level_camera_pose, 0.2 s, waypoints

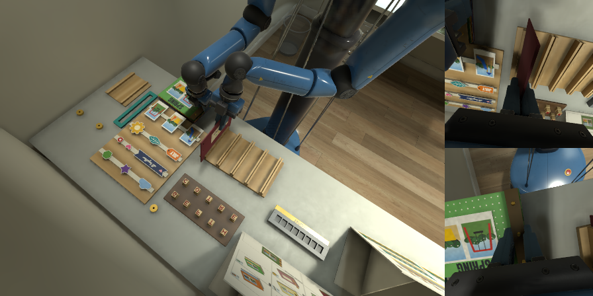R -18 751 573, 14 97 19, 79 0 -61, 21. L 45 662 430, -15 96 -23, 83 0 -55, 7. Base. Camera 788, 7 89 46, 100 -8 0
R496688393514597519579500439021 L511665357485596477583500445007 B500500500

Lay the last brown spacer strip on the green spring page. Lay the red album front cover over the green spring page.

R495688393514597519579500439000 L511666357485596477583500445000
